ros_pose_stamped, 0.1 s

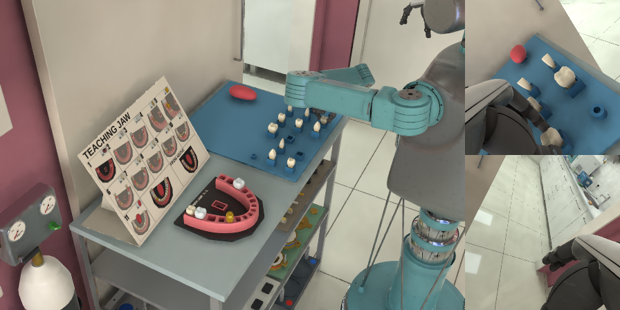R 400 -330 272, 0 0 -100, 98 -20 0, 96, tips 15 -12 123, 21 106 124, 4 106 125. L 456 48 44, 0 0 -100, -95 -32 0, 10, tips 15 -28 125, 15 -63 126, 6 -44 72. Base. Camera -481 1337 1133, 57 -53 -63, -68 -74 1
right_pose: {position: {x: 0.4002, y: -0.3297, z: 0.2716}, orientation: {x: -0.774, y: -0.633, z: 0.001, w: 0.000}}
right_gripper: {position: 0.0960}
right_thumb: {thumb_x: 0.0150, thumb_y: -0.0120, thumb_z: 0.1231}
right_index: {index_x: 0.0212, index_y: 0.1056, index_z: 0.1243}
right_middle: {middle_x: 0.0041, middle_y: 0.1063, middle_z: 0.1253}
left_pose: {position: {x: 0.4558, y: 0.0482, z: 0.0441}, orientation: {x: -0.813, y: 0.582, z: -0.001, w: 0.002}}
left_gripper: {position: 0.0103}
left_thumb: {thumb_x: 0.0151, thumb_y: -0.0283, thumb_z: 0.1245}
left_index: {index_x: 0.0154, index_y: -0.0633, index_z: 0.1257}
left_middle: {middle_x: 0.0064, middle_y: -0.0439, middle_z: 0.0723}
base: {forward: 0.0000, left: 0.0000, turn_left: 0.000}

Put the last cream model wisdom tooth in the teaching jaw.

right_pose: {position: {x: 0.4002, y: -0.3297, z: 0.2717}, orientation: {x: -0.774, y: -0.633, z: 0.001, w: 0.000}}
left_pose: {position: {x: 0.4556, y: 0.0483, z: 0.0436}, orientation: {x: -0.813, y: 0.582, z: 0.000, w: 0.002}}
left_gripper: {position: 0.0000}
left_thumb: {thumb_x: 0.0150, thumb_y: -0.0368, thumb_z: 0.1227}
left_index: {index_x: 0.0161, index_y: -0.0552, index_z: 0.1238}
left_middle: {middle_x: 0.0064, middle_y: -0.0439, middle_z: 0.0693}
